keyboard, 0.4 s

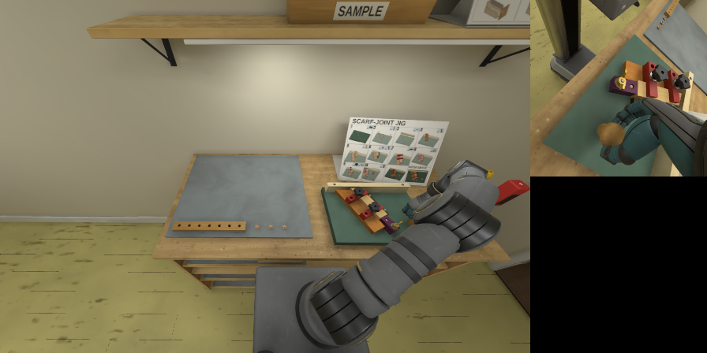R 578 592 329, 49 87 -10, -85 50 18, 34, tips 12 15 104, 20 62 105, 5 62 105. Base. Head 0 49. Camera 1544, 0 75 66, 100 0 0

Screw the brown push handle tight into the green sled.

> d3 w2 e49 x16 thumb 1 4 -1 index 0 -4 -1 middle 0 -4 -1
